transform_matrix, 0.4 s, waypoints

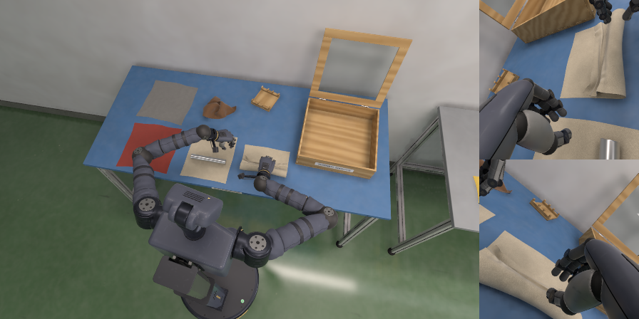R 535 -122 953, 33 4 -94, 94 10 34, 18, tips 15 30 124, 21 63 125, 4 63 126, -12 64 122, -28 66 110. L 584 96 953, 0 0 -100, -69 73 0, 18, tips 15 -30 125, 21 -63 125, 4 -64 125, -13 -64 122, -27 -66 109. Base. Camera -147 -277 2341, 43 18 -88, 33 -94 -4
right matrix: -0.111 0.936 0.335 0.535 0.994 0.104 0.040 -0.122 0.003 0.337 -0.941 0.953; gripper: 0.018; thumb: 0.015 0.030 0.124; index: 0.021 0.063 0.125; middle: 0.004 0.063 0.126; ring: -0.012 0.064 0.122; little: -0.028 0.066 0.110
left matrix: -0.726 -0.687 0.004 0.584 -0.687 0.726 -0.002 0.096 -0.002 -0.004 -1.000 0.953; gripper: 0.018; thumb: 0.015 -0.030 0.125; index: 0.021 -0.063 0.125; middle: 0.004 -0.064 0.125; ring: -0.013 -0.064 0.122; little: -0.027 -0.066 0.109
base: 0.000 0.000 0.000

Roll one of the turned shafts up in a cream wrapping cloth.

right matrix: -0.111 0.936 0.335 0.535 0.994 0.104 0.040 -0.122 0.003 0.337 -0.941 0.954; gripper: 0.026; thumb: 0.052 0.052 0.115; index: 0.024 0.104 0.121; middle: 0.004 0.091 0.129; ring: -0.014 0.080 0.124; little: -0.030 0.072 0.110
left matrix: -0.726 -0.687 0.004 0.585 -0.687 0.726 -0.002 0.096 -0.001 -0.004 -1.000 0.953; index: 0.022 -0.063 0.126; middle: 0.004 -0.063 0.125; ring: -0.012 -0.064 0.122
